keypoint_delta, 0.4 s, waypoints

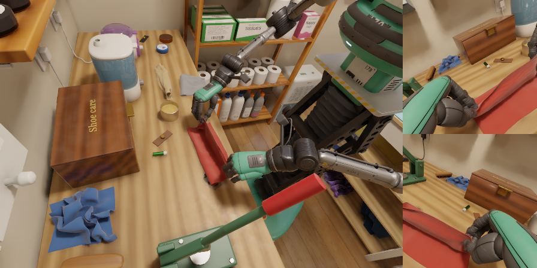R 64 546 512, 0 92 -39, -88 -18 -43, 0, tips 18 46 121, 21 60 126, 4 55 123, -13 52 122, -28 54 109. L 143 544 315, -23 94 26, 97 19 17, 0, tips 14 -42 125, 22 -50 126, 5 -50 126, -13 -47 122, -27 -48 109. Base. Camera 614, 7 78 63, 100 -10 0

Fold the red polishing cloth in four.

R533533510452499499455491498t501518491i499482493m501496498 L545535529456495469459487468t504471486i497518492m500509495 B500500500
